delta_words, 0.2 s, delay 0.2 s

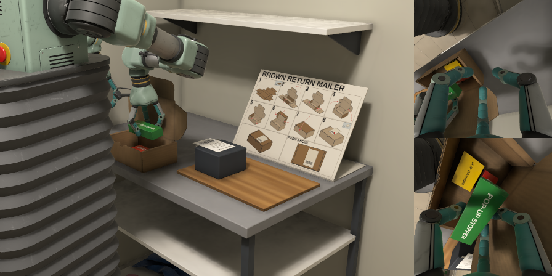R -189 484 1574, 11 99 10, 71 -15 69, 39, tips 0 -42 147, 16 12 143, -16 13 143. L -356 435 1671, 15 99 0, -69 10 72, 42, tips 0 29 147, 25 -15 147, -25 -14 147. Base. Camera 592, 0 31 95, 100 -1 0

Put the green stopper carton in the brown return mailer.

R right 2 down 42 away 3 tipaway 0 close 15t500520495i502488498m499487497 L right 0i501499500m500500500 B500500500
